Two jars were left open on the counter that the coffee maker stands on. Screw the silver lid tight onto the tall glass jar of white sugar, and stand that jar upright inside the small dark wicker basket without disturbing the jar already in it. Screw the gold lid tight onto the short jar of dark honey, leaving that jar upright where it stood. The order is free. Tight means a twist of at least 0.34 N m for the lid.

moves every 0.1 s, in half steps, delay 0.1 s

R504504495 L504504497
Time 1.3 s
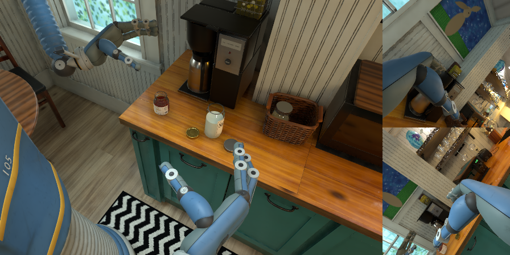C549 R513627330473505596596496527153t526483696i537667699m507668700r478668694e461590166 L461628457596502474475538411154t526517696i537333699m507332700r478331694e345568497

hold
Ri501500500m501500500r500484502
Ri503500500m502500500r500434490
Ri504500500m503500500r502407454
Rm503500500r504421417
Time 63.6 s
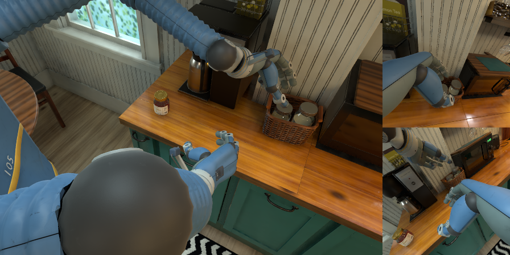C549 R518676381475553581596500529089t527517698i542633699m511633699r482565606e490554265 L586642412564574479463505407076t526476698i542374700m511374700r482435607e439568443

hold
hold
hold
hold
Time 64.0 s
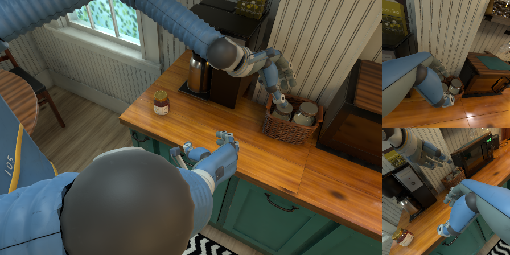C549 R519676381475553581596500529089t527517698i542633699m511633699r482565606e490554265 L586642412562575478462504407076t526476698i542374700m511374700r482435607e439568444

hold
L502502496
hold
hold
L500502496
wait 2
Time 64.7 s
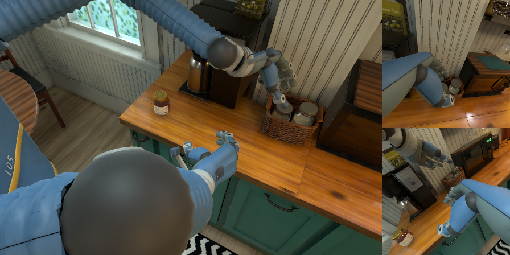C549 R519676381475553581596500529089t527517698i542633699m511633699r482565606e490553265 L586642412562575478462504407076t526476698i542374700m511374700r482435607e439568444

hold
hold
hold
hold
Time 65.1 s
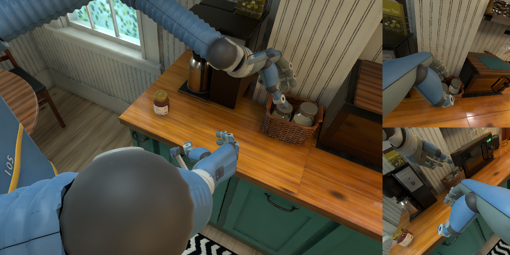C549 R519676381475553581596500529089t527517698i542633699m511633699r482565606e490553265 L586642412562575478462504407076t526476698i542374700m511374700r482435607e439568444

hold
hold
hold
hold
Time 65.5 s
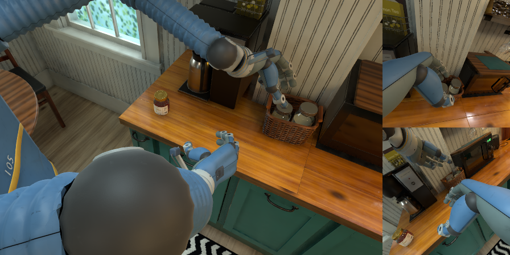C549 R519676381475553581596500529089t527517698i542633699m511633699r482565606e490553265 L586642412562575478462504407076t526476698i542374700m511374700r482435607e439568444

done
